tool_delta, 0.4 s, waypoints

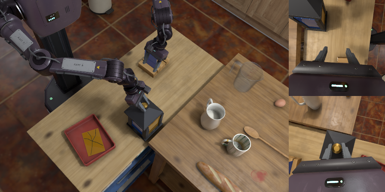R 54 1122 553, 44 88 -20, -42 0 -91, 29. L 81 1134 789, -27 92 -28, -72 0 69, 60. Base. Camera 1353, 4 88 47, 100 -5 0

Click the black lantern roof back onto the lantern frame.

R507495506500500500471 L500500500 B500500500
